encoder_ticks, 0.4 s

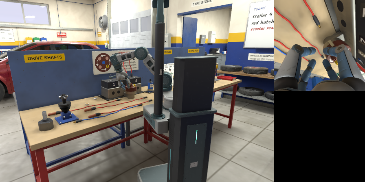R joints 2 -65 34 80 67 68 57, 526 236 142, 20 -37 -91, 51 -75 42, 37, tips 0 -28 158, 28 0 157, 0 28 157, -28 0 157. Torso joints 516. Base. Camera -951 535 500, 93 -25 -26, -26 -96 -1
2067,1312,2438,2953,2806,2822,2695,37,0,-28,158,28,0,157,0,28,157,-28,0,157,516,0,0,2048

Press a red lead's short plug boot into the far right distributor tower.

1766,1650,2634,2838,2837,2776,2391,38,0,-28,157,29,0,158,0,28,157,-28,0,157,516,0,0,2048
